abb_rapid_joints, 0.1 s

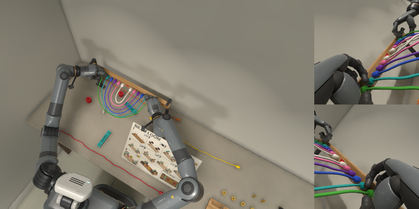R joints 110 66 -102 98 -139 7 -102, 667 -8 267, 48 43 -77, 61 47 64, 7, tips 18 30 108, 25 63 109, 6 44 75, -13 41 67. L joints 41 43 12 83 90 -76 -43, 689 306 271, 42 -44 -79, -45 66 -61, 6, tips 17 -30 108, 25 -62 109, 6 -44 75, -13 -41 67. Torso joints 550. Base. Camera 93 -249 1465, 43 14 -89, 43 -90 7
T_ROB_R: MoveAbsJ [110.4,65.5,-102.4,97.7,-139.1,7.1,-102.0], vmax, fine, tool0;
T_ROB_R: g_MoveTo 6.9;
T_ROB_R: Set_thumb [17.5,30.0,107.6];
T_ROB_R: Set_index [25.4,62.6,109.0];
T_ROB_R: Set_middle [5.6,44.2,75.0];
T_ROB_R: Set_ring [-13.1,40.6,66.8];
T_ROB_L: MoveAbsJ [41.2,43.2,12.0,83.0,89.8,-76.4,-43.1], vmax, fine, tool0;
T_ROB_L: g_MoveTo 6.4;
T_ROB_L: Set_thumb [17.3,-30.1,107.6];
T_ROB_L: Set_index [25.4,-62.4,108.9];
T_ROB_L: Set_middle [5.6,-43.6,75.0];
T_ROB_L: Set_ring [-13.1,-40.6,66.8];
Set_torso [550.0];
Set_base [0.0,0.0,0.0];

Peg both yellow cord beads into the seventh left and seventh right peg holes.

T_ROB_R: MoveAbsJ [112.0,68.3,-103.2,100.3,-138.2,8.5,-102.2], vmax, fine, tool0;
T_ROB_R: g_MoveTo 6.8;
T_ROB_R: Set_thumb [17.3,29.6,107.6];
T_ROB_R: Set_index [25.3,62.5,109.0];
T_ROB_R: Set_middle [5.6,43.9,74.5];
T_ROB_R: Set_ring [-13.4,40.6,66.9];
T_ROB_L: MoveAbsJ [41.5,43.9,12.6,83.1,90.3,-77.1,-42.6], vmax, fine, tool0;
T_ROB_L: g_MoveTo 6.1;
T_ROB_L: Set_thumb [17.2,-30.4,107.6];
T_ROB_L: Set_index [25.4,-62.2,108.9];
T_ROB_L: Set_middle [5.6,-44.0,74.4];
T_ROB_L: Set_ring [-13.4,-40.6,66.9];
